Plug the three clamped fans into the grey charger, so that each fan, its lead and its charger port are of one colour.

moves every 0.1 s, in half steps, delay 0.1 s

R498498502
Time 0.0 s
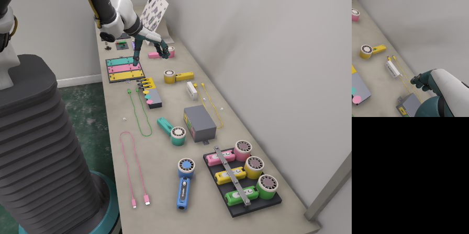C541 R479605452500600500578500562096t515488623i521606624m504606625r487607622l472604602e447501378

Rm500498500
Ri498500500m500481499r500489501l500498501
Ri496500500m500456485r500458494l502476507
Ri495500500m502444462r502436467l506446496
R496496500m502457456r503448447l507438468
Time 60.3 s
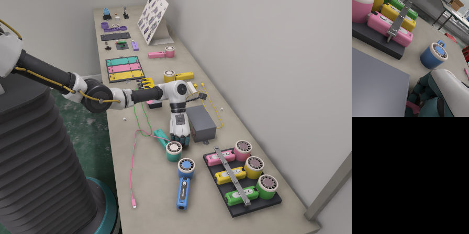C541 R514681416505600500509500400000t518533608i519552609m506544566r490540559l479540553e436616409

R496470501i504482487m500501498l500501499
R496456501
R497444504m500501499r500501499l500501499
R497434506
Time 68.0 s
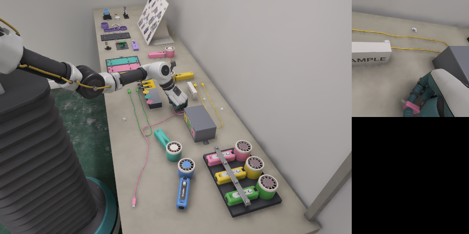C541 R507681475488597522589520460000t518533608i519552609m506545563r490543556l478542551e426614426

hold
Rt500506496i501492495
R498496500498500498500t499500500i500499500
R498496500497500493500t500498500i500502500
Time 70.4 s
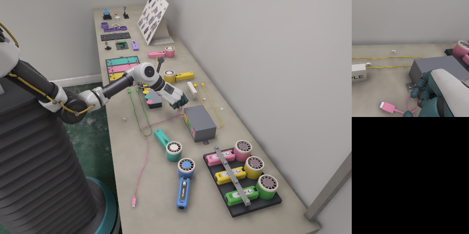C541 R505666463514593533591500459013t517527606i518567608m506543574r490540566l479539560e410630410

R496492497
hold
hold
R501504506
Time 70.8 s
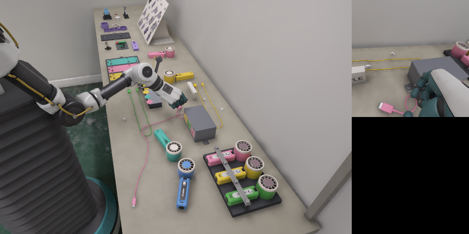C541 R505665463515593534591500460013t517527606i518567608m506543574r490540566l479539560e410631409

R504516513500498500500
R511532524500494500500
R518542531500492500500
R520548531500494500500
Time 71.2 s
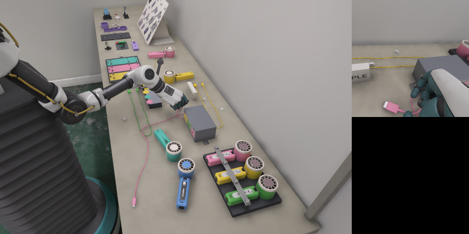C541 R507672467514593534593500463013t517527606i518567608m506543574r490540566l479539560e413629412

R514546526500494500500
R506538517
R501530506
R498518502
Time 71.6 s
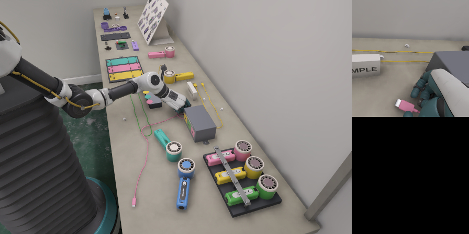C541 R510681471512593535594500465013t517527606i518567608m506543574r490540566l479539560e416626415

R498510500
hold
hold
R498500500t500505500i500495500
hold
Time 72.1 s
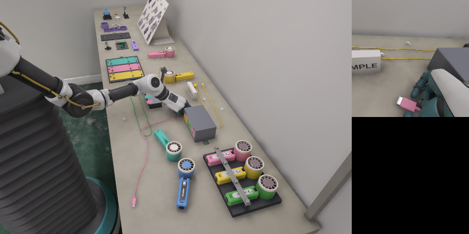C541 R510682471513593535594500465013t517527606i518567608m506543574r490540566l479539560e416626415

Ri500495500
Ri500495500
Ri501495500
Rt500502500i501495500
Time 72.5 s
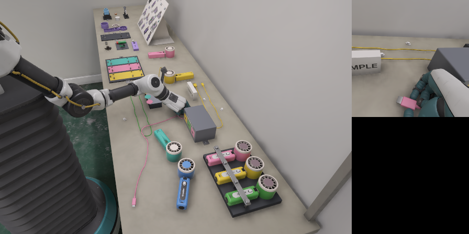C541 R510682471513593535594500465006t518531606i518561608m506543574r490540566l479539560e416626415

Rt500499499i500499499
Rt500503498i500497498m500500498r500500498l500501498
Rt501506497i501495496m500500497r500500497l501500497
Rm500500497
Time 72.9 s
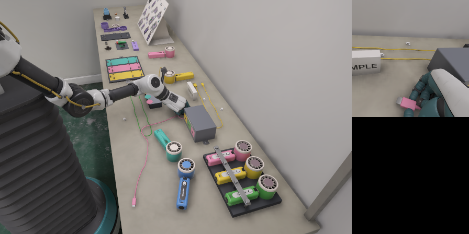C541 R510682471513593535594500465005t518532605i518560607m506544573r490540565l479539559e416626415

Rt500506498i501493497m500500497r500500497l501500497
R496498499m500500497r500500497
Rm500500497l500500498
Ri501492497m500500497r500500497l500500498
